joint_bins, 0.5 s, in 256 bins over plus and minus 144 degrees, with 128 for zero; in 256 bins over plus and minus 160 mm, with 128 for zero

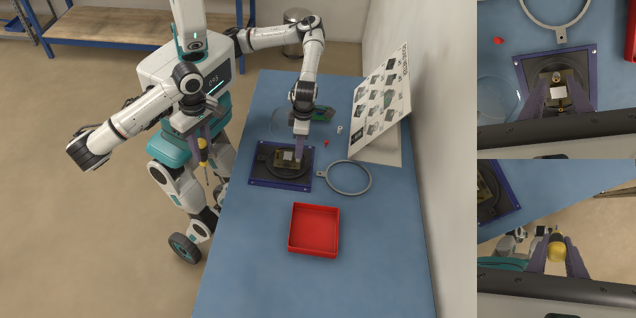R joints 137 59 -93 112 -52 113 -113, 320 -270 288, 0 1 -100, -11 -99 -1, 29. L joints 109 19 -104 90 -72 83 -88, 465 57 95, 0 0 -100, 41 -91 0, 41. Torso joints 323. Base. Camera 852 -764 1057, -42 52 -75, 81 59 -5

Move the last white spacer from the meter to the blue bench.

128 128 128 128 128 128 128 0 126 128 126 129 126 125 129 81 128 128 128 128
